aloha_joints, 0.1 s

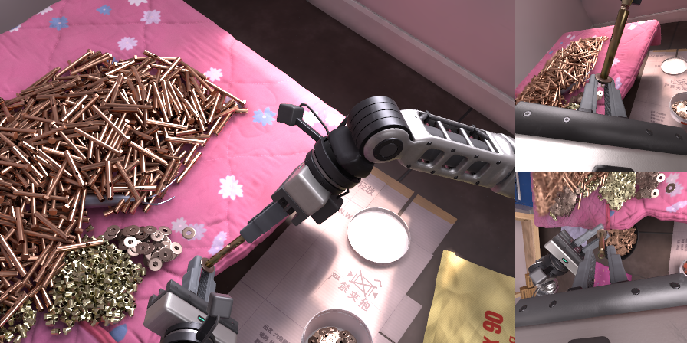R joints 57 43 -43 108 82 -73 42, 491 -96 265, 31 63 -71, 28 -78 -57, 20. L joints 34 22 -44 105 39 -43 -37, 525 -29 188, 60 -71 -37, -74 -33 -59, 12. Torso joints 26. Camera 238 197 972, 37 -42 -83, -72 -69 3
[0.585, 0.391, -0.774, 1.831, 0.685, -0.749, -0.651, 0.11, 0.991, 0.755, -0.759, 1.887, 1.428, -1.279, 0.726, 0.18, 0.026]

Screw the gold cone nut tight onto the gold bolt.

[0.585, 0.391, -0.774, 1.831, 0.686, -0.748, -0.651, 0.00, 1.001, 0.767, -0.777, 1.890, 1.434, -1.261, 0.234, 0.18, 0.026]
